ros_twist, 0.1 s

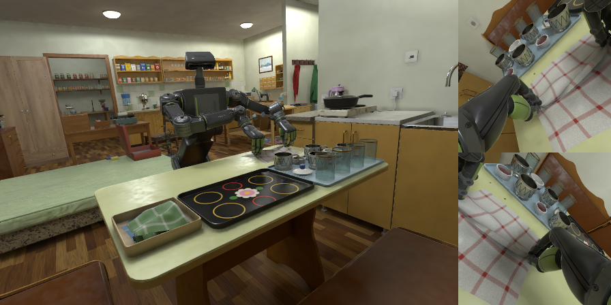R 496 79 35, 3 -1 -100, 98 21 2, 0, tips 15 38 125, 20 51 126, 4 51 126, -12 48 122, -28 49 110. L 478 282 36, 2 0 -100, -100 8 -2, 0, tips 12 -37 124, 21 -47 124, 4 -50 125, -13 -47 122, -28 -49 109. Base. Camera 1462 -619 328, -85 47 -23, 50 87 -7

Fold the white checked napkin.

right_twist: {linear: {x: 0.007, y: 0.001, z: 0.119}, angular: {x: 0.11, y: -0.18, z: -0.03}}
right_gripper: {position: 0.000}
right_thumb: {thumb_x: 0.000, thumb_y: 0.000, thumb_z: 0.000}
right_index: {index_x: 0.000, index_y: 0.000, index_z: 0.000}
right_middle: {middle_x: 0.000, middle_y: 0.000, middle_z: 0.000}
right_ring: {ring_x: 0.000, ring_y: 0.000, ring_z: 0.000}
right_little: {little_x: 0.000, little_y: 0.000, little_z: 0.000}
left_twist: {linear: {x: 0.000, y: -0.001, z: 0.114}, angular: {x: -0.01, y: -0.15, z: 0.04}}
left_gripper: {position: 0.000}
left_thumb: {thumb_x: 0.000, thumb_y: 0.000, thumb_z: 0.000}
left_index: {index_x: 0.000, index_y: 0.000, index_z: 0.000}
left_middle: {middle_x: 0.000, middle_y: 0.000, middle_z: 0.000}
left_ring: {ring_x: 0.000, ring_y: 0.000, ring_z: 0.000}
left_little: {little_x: 0.000, little_y: 0.000, little_z: 0.000}
cmd_vel: {linear: {x: 0.000, y: 0.000}, angular: {z: 0.00}}
